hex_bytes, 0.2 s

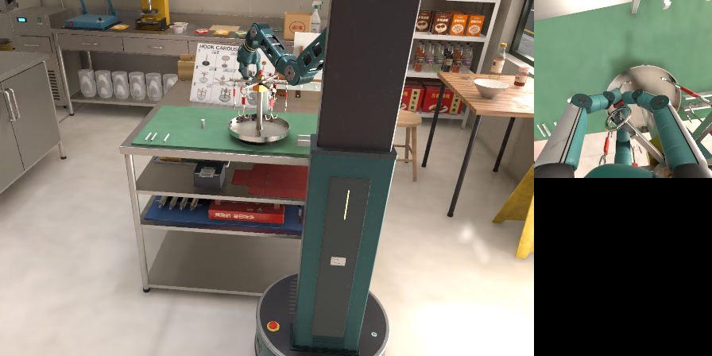R -54 544 1795, 5 99 14, 73 6 -68, 2, tips 0 -11 151, 6 4 150, -8 4 150. Base. Camera 1558, 2 49 87, 100 -4 0

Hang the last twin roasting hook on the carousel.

7DF86B80E80C80B748FFF8008008007FD80280C800800800800800800
